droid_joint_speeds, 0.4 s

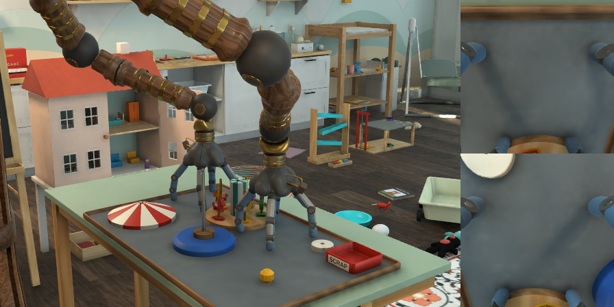R joints 21 60 -113 72 64 -62 -81, 647 -45 30, 1 -1 -100, -82 58 -1, 173, tips 0 -99 179, 99 0 179, -13 93 180, -92 13 180. L joints 61 52 -113 88 50 -71 -83, 589 290 26, 0 0 -100, 58 82 0, 174, tips 0 100 179, 100 0 179, -16 -93 179, -93 -15 179. Torso joints 524. Camera -140 -1477 679, 40 88 -26, 91 -42 -1

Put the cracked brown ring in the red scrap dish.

[0.24, 0.22, -0.03, 0.62, -0.18, -0.15, 0.36, 0.25, 0.000, 0.039, 0.001, -0.039, 0.000, -0.001, 0.026, -0.034, -0.004, 0.037, -0.024, -0.003, 0.00, 0.00, 0.00, 0.01, 0.00, 0.00, 0.00, 0.08, 0.000, 0.000, 0.000, 0.000, 0.000, 0.000, 0.024, -0.011, -0.004, -0.012, 0.018, -0.002, -0.002]
